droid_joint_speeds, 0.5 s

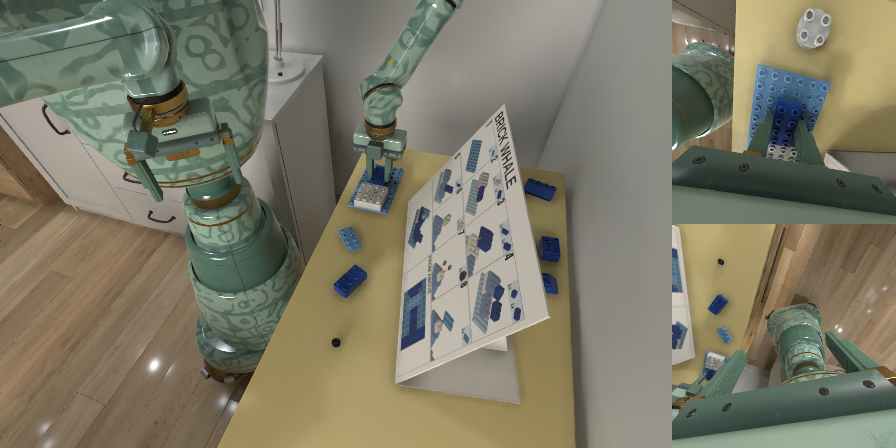R joints 93 6 -96 117 -126 102 -100, 283 35 273, 0 0 -100, 0 -100 0, 110. L joints -2 88 -74 127 26 -46 54, 93 395 32, 0 -1 -100, 59 81 0, 30. Torso joints 399. Base. Camera 766 149 646, -66 13 -74, 26 96 -7

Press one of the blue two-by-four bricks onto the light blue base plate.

[0.00, -0.01, 0.00, -0.01, 0.00, 0.00, 0.00, 0.00, 0.00, -0.07, 0.00, -0.09, 0.00, 0.03, -0.04, 0.81, -0.001, 0.000, 0.000, 0.000]
